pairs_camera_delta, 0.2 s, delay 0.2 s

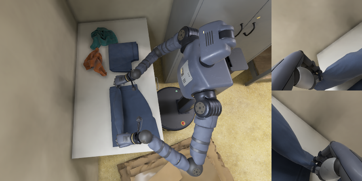R -141 -31 1224, -22 35 91, -97 2 -24, 1, tips 14 36 125, 22 52 126, 2 51 127, -13 47 122, -28 49 110. L -94 302 968, -22 35 91, 97 -2 25, 0, tips 17 -38 124, 21 -52 126, 4 -48 126, -12 -47 122, -28 -49 110. Base. Camera 2025, -2 -33 -94

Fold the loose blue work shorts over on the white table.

R: position x=-1 y=+0 z=+0 grip=-1 thumb thumb_x=+7 thumb_y=+45 thumb_z=-26 index index_x=-4 index_y=-28 index_z=-15 middle middle_x=+4 middle_y=-16 middle_z=-9 ring ring_x=+0 ring_y=+0 ring_z=+0 little little_x=+0 little_y=+0 little_z=+0 | L: position x=-1 y=+0 z=+0 thumb thumb_x=+5 thumb_y=-41 thumb_z=-25 index index_x=-3 index_y=+27 index_z=-14 middle middle_x=+2 middle_y=+12 middle_z=-8 little little_x=+0 little_y=-1 little_z=+0 | base forward=-60 left=+0 turn_left=-0.1
